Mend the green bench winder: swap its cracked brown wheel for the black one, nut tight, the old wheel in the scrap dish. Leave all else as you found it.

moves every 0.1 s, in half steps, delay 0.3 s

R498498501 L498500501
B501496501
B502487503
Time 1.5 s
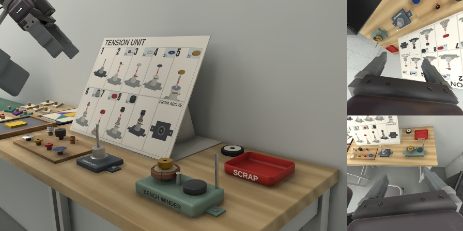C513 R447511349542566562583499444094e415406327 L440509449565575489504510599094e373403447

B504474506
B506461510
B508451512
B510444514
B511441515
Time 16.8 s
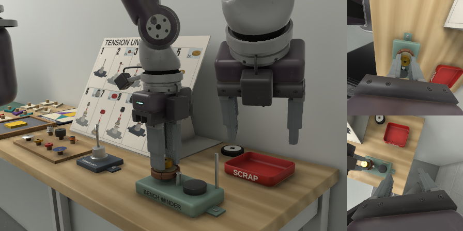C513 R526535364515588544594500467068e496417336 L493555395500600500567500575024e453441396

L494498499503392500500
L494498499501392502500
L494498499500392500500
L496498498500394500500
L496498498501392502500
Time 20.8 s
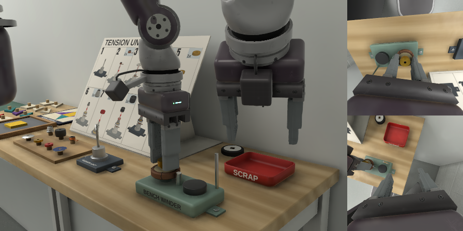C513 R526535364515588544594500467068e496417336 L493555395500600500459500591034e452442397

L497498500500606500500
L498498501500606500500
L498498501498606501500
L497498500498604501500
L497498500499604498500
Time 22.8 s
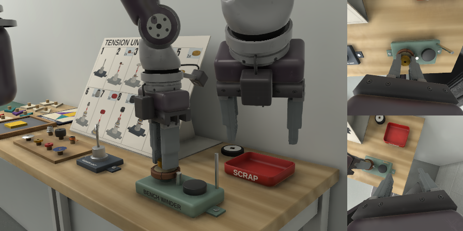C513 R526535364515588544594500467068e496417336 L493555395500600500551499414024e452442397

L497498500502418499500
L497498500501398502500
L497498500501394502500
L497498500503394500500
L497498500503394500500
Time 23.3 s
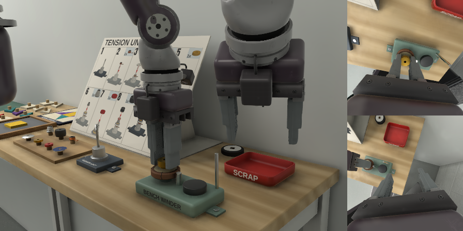C513 R526535364515588544594500467068e496417336 L493555395500600500581499442024e452442397

L497498500501394502500
L497498500500394500500
L497498500500396500500
L497498500501396502500
L497498500501394502500
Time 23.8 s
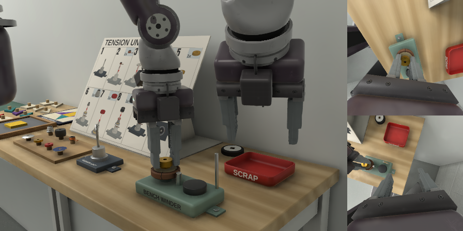C513 R526535364515588544594500467068e496417336 L493555395500600500597500526024e452442397

L497498500502394499500
L497498500502394499500
L497498500500394500500
L497498500500394500500
L497498500503394500500
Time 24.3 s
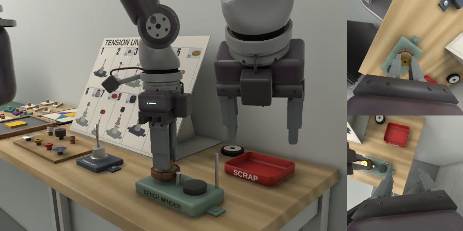C513 R526535364515588544594500467068e496417336 L493555395500600500523500597024e452442397

L498498501503394500500
L498498501501394502500
L498498501500394500500
L498498501502394499500
L498498501503394500500
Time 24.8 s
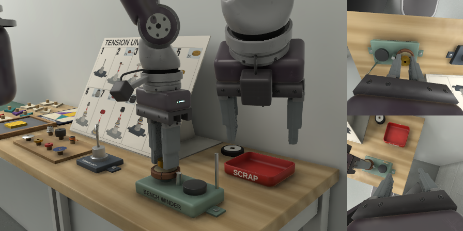C513 R526535364515588544594500467068e496417336 L493555395500600500432500573024e451442397

L498498501503394500500
L497498500503394500500
L497498500502394499500
L497498500502394499500
L497498500503394500500
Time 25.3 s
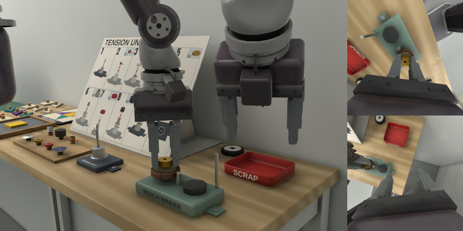C513 R526535364515588544594500467068e496417336 L493555395500600500401500484024e451442397

L497498500503394500500
L497498500502402499500
L496498501500438500500
hold
L497498500500496500500
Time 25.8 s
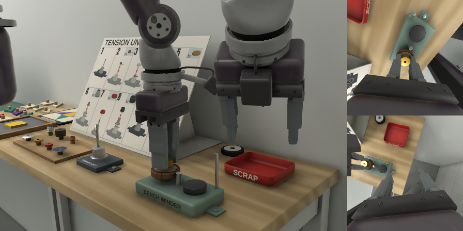C513 R526535364515588544594500467068e496417336 L493555395500600500458500409024e451442397

hold
L497498500500500500510
hold
hold
hold
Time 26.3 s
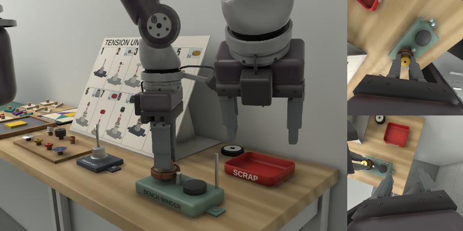C513 R526535364515588544594500467068e496417336 L493555395500600500476500403027e451442397

L496498501500508500500
L496498501500544500500
L498498501500582500500
L498498501499602498500
L497500500499606498500
L497498500500606500500
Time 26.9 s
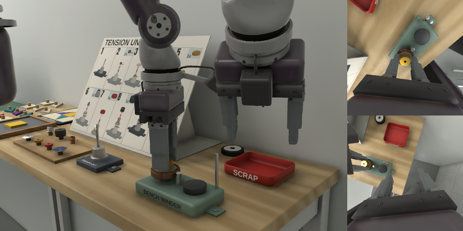C513 R526535364515588544594500467068e496417336 L493555395500600500463500407034e451442397

L497498500500606500500
L497498500498606501500
L497498500498606501500
L498498501497606500500
L498498501499604498500
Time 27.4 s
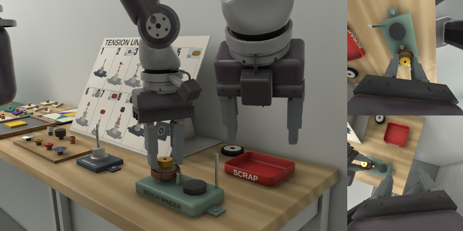C513 R526535364515588544594500467068e496417336 L493555395500600501403500478034e451442396

L497498500500604500500
L497498500500606500500
L497498500498606501500
L497498500498606501500
L497498500500606500500
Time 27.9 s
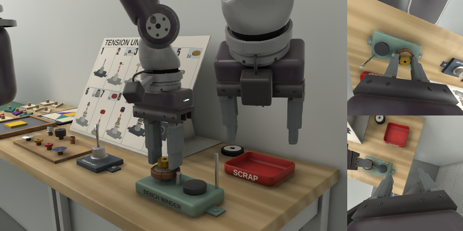C513 R526535364515588544594500467068e496417336 L493555395500600500427500568034e451442396

L497498500499606498500
L497498500497606500500
L497498502500606500500
L498498501500606500500
L497498500500606500500
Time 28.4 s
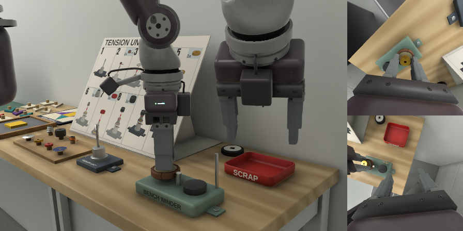C513 R526535364515588544594500467068e496417336 L493555395500600500516500599034e451442396

L497498500500604500500
L497498500500604500500
L497498500497606500500
L497498500497606500500
L498498501500606500500
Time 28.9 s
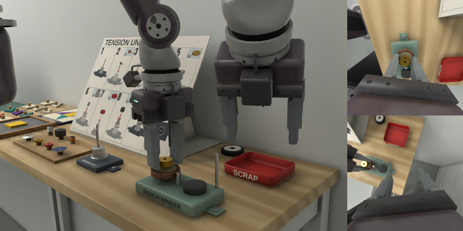C513 R526535364515588544594500467068e496417336 L493555395500600500591500541034e451442396

L498498501500606500500
L497498500499606498500
L497498500499598498500
L496498501500562500500
hold
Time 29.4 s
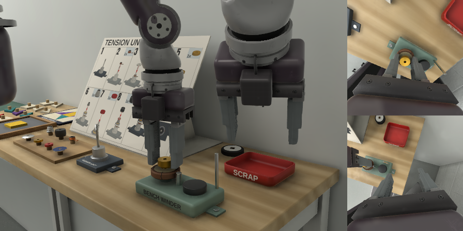C513 R526535364515588544594500467068e496417336 L493555395500600500585500447034e451443397

L497498500500504500500
L497498500500500500466
hold
hold
hold
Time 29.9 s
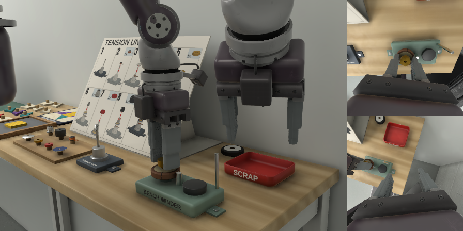C513 R526535364515588544594500467068e496417336 L493555395500600500551500414034e451442397

L497498500500492500500
L497498500500456500500
L497498500500418500500
L497498500502398499500
L497498500502394499500
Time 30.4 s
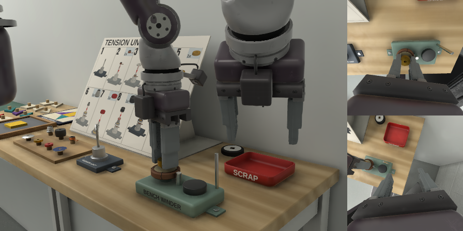C513 R526535364515588544594500467068e496417336 L493555395500600500556500417024e451442397

L497498500500394500500
L497498500500394500500
L497498500503394500500
L497498500503394500500
L497498500500394500500
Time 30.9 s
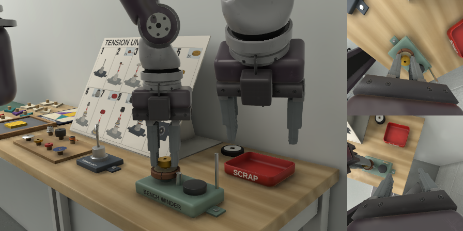C513 R526535364515588544594500467068e496417336 L493555395500600500599500487024e451442397

L497498500500394500500
L497498500500394500500
L497498500500394500500
L497498500503394500500
L497498500503394500500
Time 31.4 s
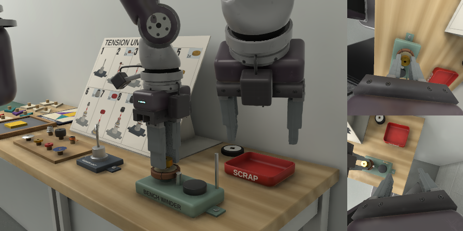C513 R526535364515588544594500467068e496417336 L493555395500600500558500581024e451442397

L497498500502394499500
L497498500502394499500
L497498500502394499500
L497498500502394499500
L497498500501396502500
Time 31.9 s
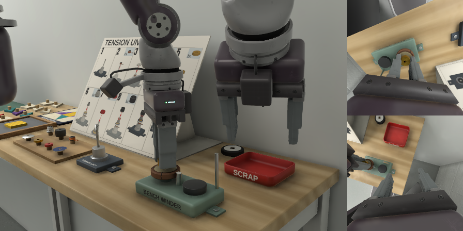C513 R526535364515588544594500467068e496417336 L493555395500600500464500593024e451442397

L497498500501396502500
L497498500503394500500
L497498500503394500500
L497498500502394499500
L497498500500394500500
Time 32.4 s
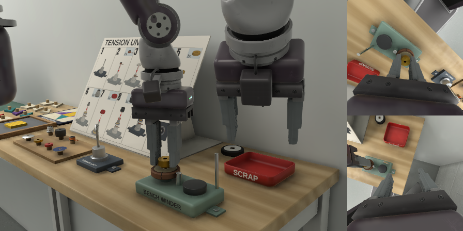C513 R526535364515588544594500467068e496417336 L493555395500600500403500523024e450442397

L497498500500394500500
Re500500500 L497498500502394499500e507496500
L497498500503394500500
L497498500503400500500
L497498500500438500500
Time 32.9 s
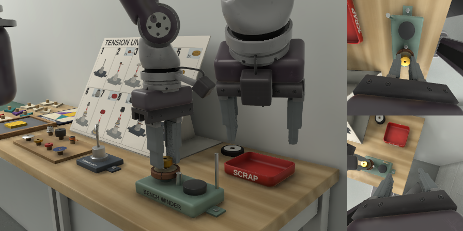C513 R526535364515588544594500467068e496417336 L493555395500600500427500432024e450442397

L497498500500478500500
hold
hold
L497498500500500500510
hold
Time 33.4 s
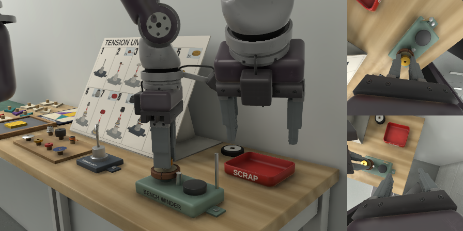C513 R526535364515588544594500467068e496417336 L493555395500600500475500403024e451442397

hold
hold
L498500501500508500500
L498500501500544500500
L497498500500582500500
L496498501499602498500
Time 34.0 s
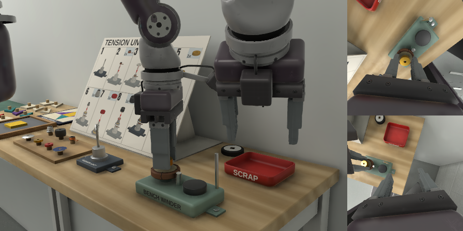C513 R526535364515588544594500467068e496417336 L493555395500600500475500403034e451442397

L496498501499606498500
L497498500500606500500
L499498498498606501500
L498498501498606501500
L497498502497606500500
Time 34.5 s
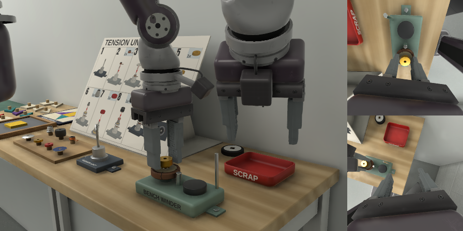C513 R526535364515588544594500467068e496417336 L493555395500600500413500450034e451442397

L497498500499604498500
L497498500500604500500
L497498500500606500500
L497498500498606501500
L497498500498606501500
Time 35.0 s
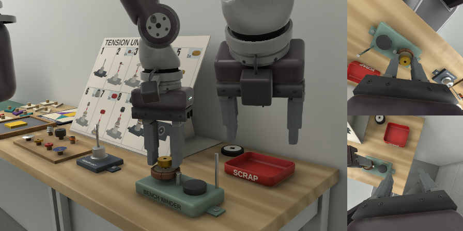C513 R526535364515588544594500467068e496417336 L493555395500600500410500544034e451442397

L497498500499606498500
L497498500499606498500
L497498500500606500500
L497498500500606500500
L497498500500606500500
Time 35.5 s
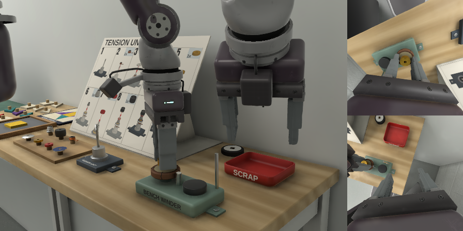C513 R526535364515588544594500467068e496417336 L493555395501600500487500599034e451442397

L498498501498606501500
L497498502498606501500
L496498501499604498500
L497498500499604498500
L497498500500606500500
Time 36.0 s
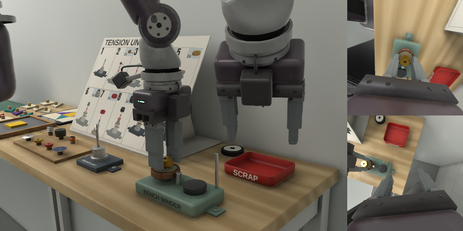C513 R526535364515588544594500467068e496417336 L493555395500600500575500566034e451442397

L497498500500606500500
L497498500500606500500
L498498501499606498500
L498498501497606500500
L497498500500598500500
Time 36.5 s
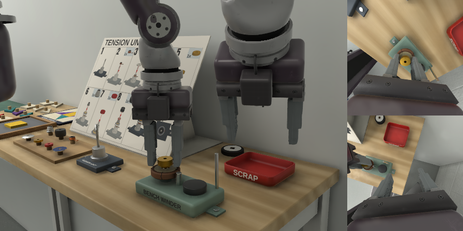C513 R526535364515588544594500467068e496417336 L493555395500600500597500474034e451442397

L497498500500562500500
hold
hold
L497498500500500500466
hold
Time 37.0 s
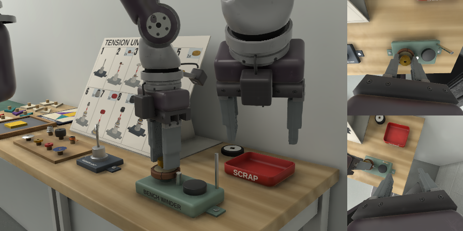C513 R526535364515588544594500467068e496417336 L493555395500600500553500415034e451442397

hold
hold
L497498500500492500500
L497498500500456500500
L497498500502418499500
L497498500502398499500
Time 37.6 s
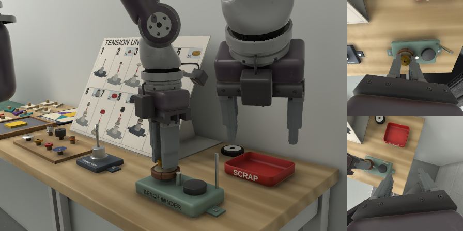C513 R526535364515588544594500467068e496417336 L493555395500600500551500414024e451442397

L497498500502394499500
L497498500502394499500
L497498500502394499500
L497498500501394502500
L497498500501394502500
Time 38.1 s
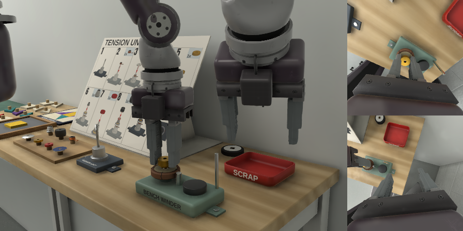C513 R526535364515588544594500467068e496417336 L493555395500600500591500459024e451442397

L497496500503394500500
L497496500501394502500
L497496500500394500500
L497496500502394499500
L497496500500394500500
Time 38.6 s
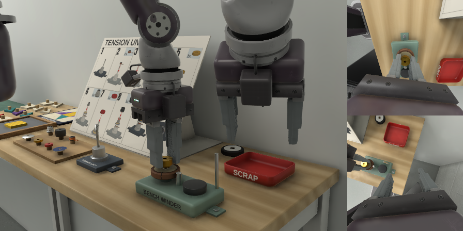C513 R526535364515588544594500467068e496417336 L493555395500600500579500561024e451442397

L497496500502396499500
L497496500502394499500
L497496500500394500500
L497496500501394502500
L497496500503394500500
